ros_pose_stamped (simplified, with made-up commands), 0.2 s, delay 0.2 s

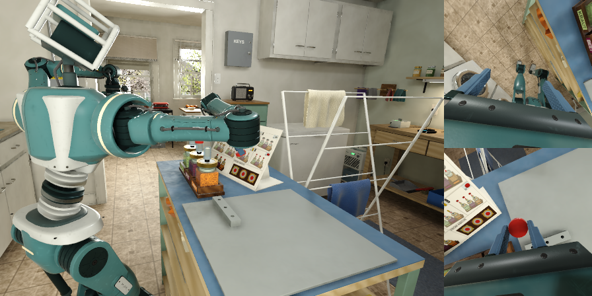R 414 -395 218, 35 -41 -84, -76 -65 0, 39. L 352 221 288, 0 0 -100, 0 -100 0, 110. Base. Camera -436 -784 469, 85 46 -25, 49 -87 3
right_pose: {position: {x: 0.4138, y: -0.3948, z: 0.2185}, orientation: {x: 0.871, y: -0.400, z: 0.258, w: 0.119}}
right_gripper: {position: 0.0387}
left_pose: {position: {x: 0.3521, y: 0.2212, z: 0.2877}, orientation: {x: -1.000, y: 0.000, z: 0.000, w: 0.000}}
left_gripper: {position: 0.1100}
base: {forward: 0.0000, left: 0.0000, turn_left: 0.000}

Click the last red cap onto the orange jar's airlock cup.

right_pose: {position: {x: 0.4269, y: -0.2793, z: 0.2409}, orientation: {x: 0.881, y: -0.342, z: 0.304, w: 0.117}}
right_gripper: {position: 0.0287}
left_pose: {position: {x: 0.3522, y: 0.2213, z: 0.2877}, orientation: {x: -1.000, y: 0.000, z: 0.000, w: 0.000}}
